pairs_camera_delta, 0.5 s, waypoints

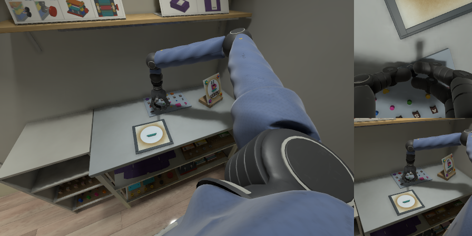R -125 -69 997, 1 71 70, -100 -5 7, 0, tips 0 -14 159, 15 9 160, -15 7 160. Camera 1493, 0 -72 -69

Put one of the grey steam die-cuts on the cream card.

position x=-59 y=+91 z=-91 rotation rx=-0.9 ry=+8.9 rz=+8.4 grip=-1 thumb thumb_x=+0 thumb_y=+2 thumb_z=-1 index index_x=+0 index_y=-4 index_z=-2 middle middle_x=+0 middle_y=+0 middle_z=+0
